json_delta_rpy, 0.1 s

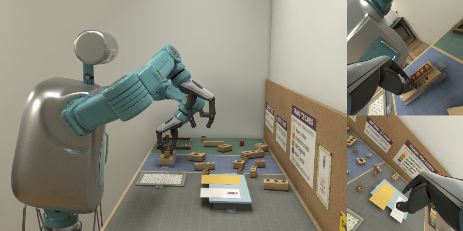R 463 -283 1065, 0 0 -100, 96 -27 0, 17, tips 15 24 124, 16 69 126, 6 44 74. L 406 35 904, 1 0 -100, 97 -24 1, 7, tips 16 -32 125, 15 -62 125, 6 -45 63. Base. Camera 183 -1416 1276, 17 97 -16, 99 -17 0

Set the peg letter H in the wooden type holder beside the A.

{"left": {"position": {"x": 0.1, "y": 1.1, "z": -1.6}, "grip": 0.00}}
